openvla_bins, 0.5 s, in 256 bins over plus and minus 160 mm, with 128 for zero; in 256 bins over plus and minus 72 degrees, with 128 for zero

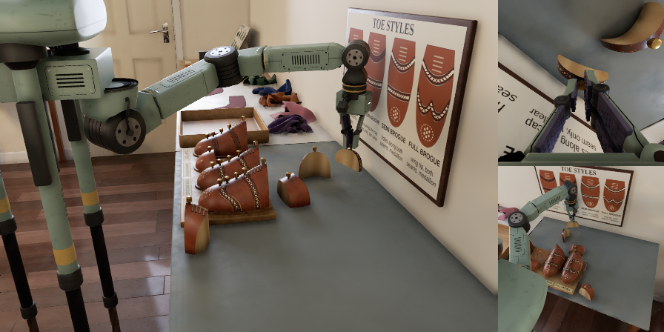R 293 -70 1198, 6 89 45, -80 -22 56, 9. Base. Camera 1312, -1 -92 -39

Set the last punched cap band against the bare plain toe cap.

69 67 109 121 79 110 0 128 128 128
